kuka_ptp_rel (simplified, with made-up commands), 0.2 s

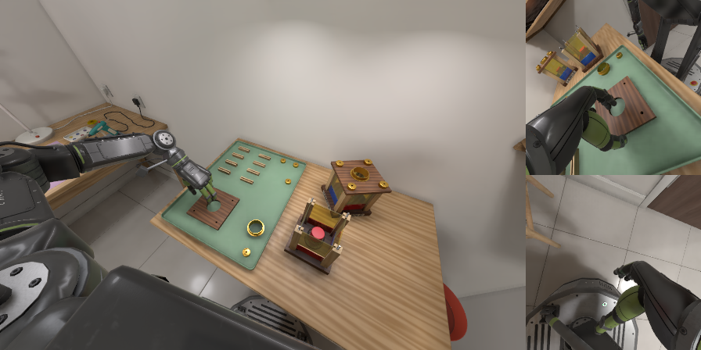R joints -35 14 -5 41 -92 8 -134, -64 -311 445, 37 52 -77, -37 -67 -64, 96, tips 15 -12 123, 21 106 124, 4 106 125, -13 107 122, -28 104 102. L joints 81 75 -102 91 128 -69 -97, 375 358 896, -1 -2 -100, 15 99 -2, 61, tips 15 -9 124, 24 -85 125, 7 -85 125, -10 -40 66, -21 -39 59. Torso joints 457. Base. Head 19 48. Camera 94 27 1424, 63 22 -74, 32 -95 0

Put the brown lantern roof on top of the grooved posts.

L: PTP_REL {A1 -1.83, A2 -1.01, A3 -0.21, A4 -1.21, A5 0.28, A6 1.47, A7 -1.42}
L: GRIP(60.7)
